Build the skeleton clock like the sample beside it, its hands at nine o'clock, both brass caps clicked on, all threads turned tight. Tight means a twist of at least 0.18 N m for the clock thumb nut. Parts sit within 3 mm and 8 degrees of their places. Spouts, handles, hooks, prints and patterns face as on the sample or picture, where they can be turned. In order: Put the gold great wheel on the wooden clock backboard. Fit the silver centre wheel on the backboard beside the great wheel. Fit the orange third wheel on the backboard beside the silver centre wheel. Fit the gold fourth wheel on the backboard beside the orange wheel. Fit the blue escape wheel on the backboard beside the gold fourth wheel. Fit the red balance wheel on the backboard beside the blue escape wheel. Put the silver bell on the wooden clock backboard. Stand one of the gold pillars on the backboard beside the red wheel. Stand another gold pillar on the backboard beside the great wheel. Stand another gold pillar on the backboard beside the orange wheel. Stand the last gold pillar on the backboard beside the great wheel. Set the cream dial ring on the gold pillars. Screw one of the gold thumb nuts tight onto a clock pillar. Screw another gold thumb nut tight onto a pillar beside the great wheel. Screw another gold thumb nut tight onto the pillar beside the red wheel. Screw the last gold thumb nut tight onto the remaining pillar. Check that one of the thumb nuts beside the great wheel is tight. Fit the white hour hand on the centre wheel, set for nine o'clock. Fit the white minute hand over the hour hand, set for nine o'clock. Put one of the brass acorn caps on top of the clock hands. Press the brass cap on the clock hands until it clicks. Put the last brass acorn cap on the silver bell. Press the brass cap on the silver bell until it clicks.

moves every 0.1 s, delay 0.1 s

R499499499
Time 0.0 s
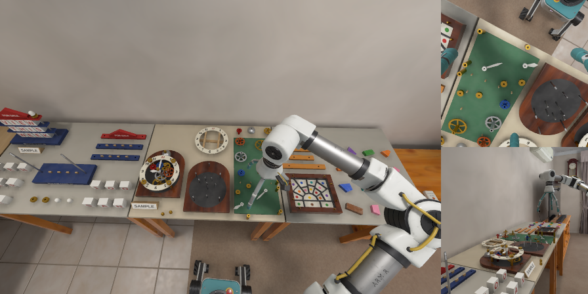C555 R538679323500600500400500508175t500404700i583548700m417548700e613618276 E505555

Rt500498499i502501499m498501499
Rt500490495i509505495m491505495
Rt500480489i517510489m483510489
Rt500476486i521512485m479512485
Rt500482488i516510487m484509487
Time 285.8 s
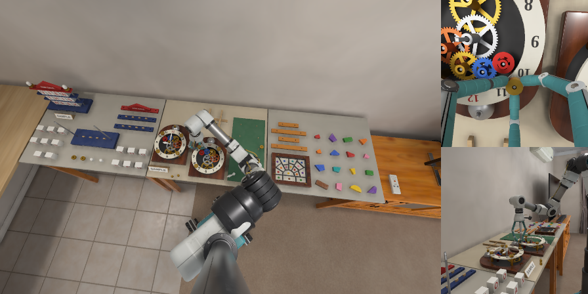C567 R464789369500600500417500556019t500484699i514508699m486508699e537739321 E461567

R500498499500493500500t500499500i501500500m499500500
R500498499500485500500t500499500i501501500m499501500
R500498499500476500500t500498500i502501500m498501500e515486519
R500499499500461500500t500498500i502500500e524474534
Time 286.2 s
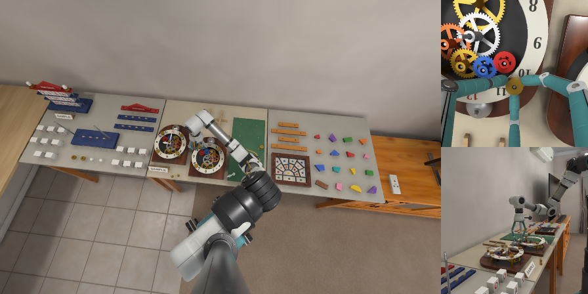C567 R464789369500600500413500549023t500482699i515510700m484509700e537738322 E461567

R500499499500447500500t500495500i504501500m496502500e526467540
R501499499499438500500e524463540
R500499498499435500500
R500499498499434500500
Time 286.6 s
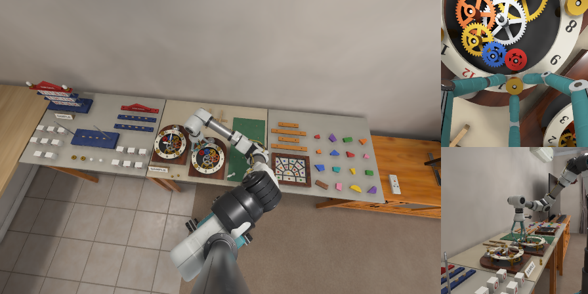C567 R463789369501600501400501492031t500478700i519511700m481511700e545728335 E461567

R500499498499434500500
R500498499499434500500
R500498499500434500500
R500498498500434500500
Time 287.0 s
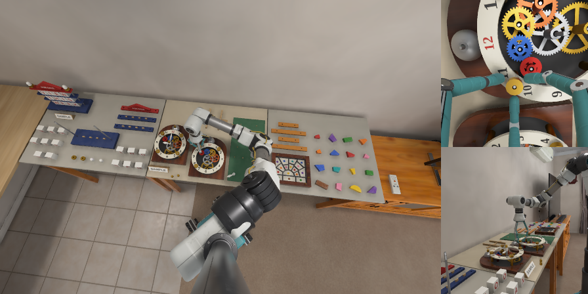C567 R463789369501600500446500416033t500477700i519511700m480511700e549718344 E461567

R500499498500434500500
R500499499499433500500
R500499499499433500500
R500498499500434500500
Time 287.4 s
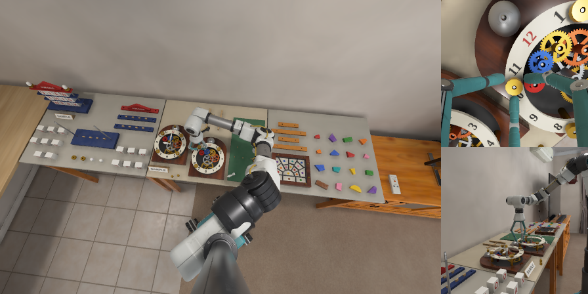C567 R464789369501600500515500401033t500477700i519511700m480511700e550713348 E461567

R500498498500434500500
R500498498500434500500
R500499499499434500500e502490507
R500499499500434500500
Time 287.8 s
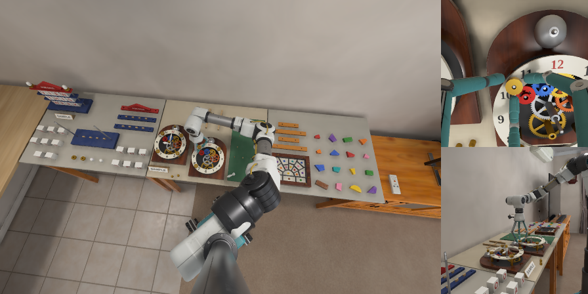C567 R463789369500600500583500445033t500477700i519511700m480511700e550708352 E461567

R499499498500433500500
R499498498500433500500
R500498499500433500500
R500499499499434500500
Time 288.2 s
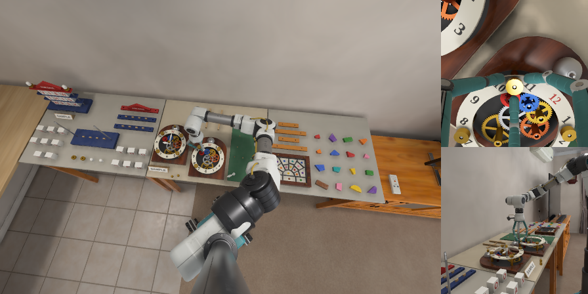C567 R463789369500600501594499534033t500477700i519511700m480511700e550703355 E461567

R500499499499434500500
R500499499500434500500
R500499499500434500500
R500499498500433500500
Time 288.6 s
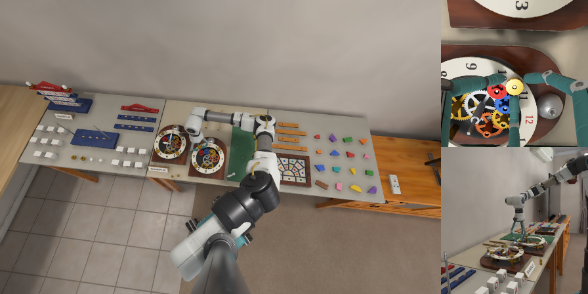C567 R464789369500600500539500592033t500477700i519511700m480511700e550699357 E461567

R500498499500437500500
R500498499500456500500
hold
hold
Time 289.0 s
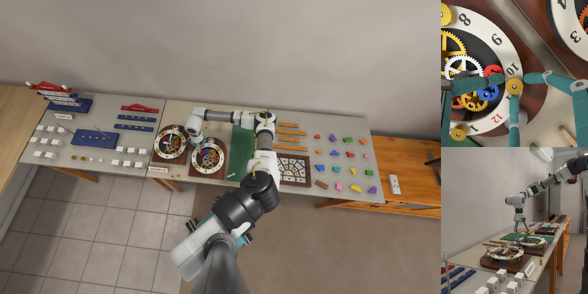C567 R464789369500600500476500597033t500477700i519511700m480511700e550696358 E461567

hold
hold
R500499498500502500500t500505500i495497500m505498500
R500499498500503500500
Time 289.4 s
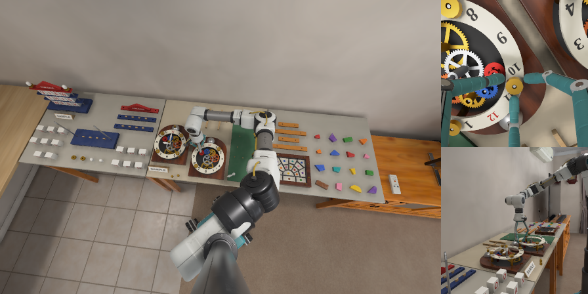C567 R463789369500600500471500596031t500478700i519511700m481511700e550696358 E461567

R500499498500504500500t500505500i495497500m505497500
R500499499500505500500t500505500i499500500m505497500
R500499499500509500500t500505500m505497500
R500499499500516500500t500503499i494497498m504497498
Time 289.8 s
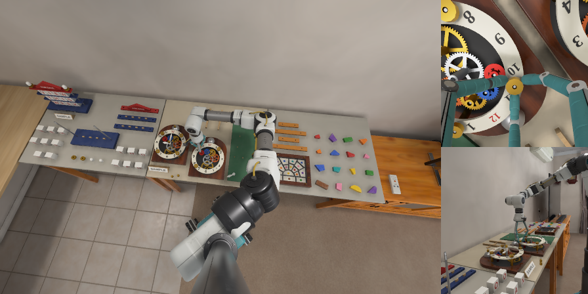C567 R464789369500600500476500597023t500483700i516509700m485509700e550696358 E461567

R499499498500532500500t500509496i485491494m512492494
R499499498500548500500t500514494i480488492m517489492
R499499498500558500500i482489493
R499498498501562500500i482489493m517488493
